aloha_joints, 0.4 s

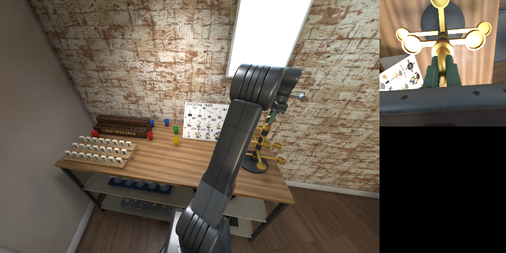R joints 28 37 52 0 91 -112, 545 -327 1118, 0 1 -100, -100 9 0, 9. Torso joints 429. Base. Head 9 36. Camera -82 12 1487, 80 12 -58, 15 -99 0
[0.485, 0.644, 0.901, 0.007, 1.595, -1.962, 0.09, 0.429, 0.000, 0.000, 0.000, 0.149, 0.620]

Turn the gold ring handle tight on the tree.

[0.484, 0.642, 0.905, 0.005, 1.589, -1.098, 0.00, 0.429, 0.000, 0.000, 0.000, 0.149, 0.620]
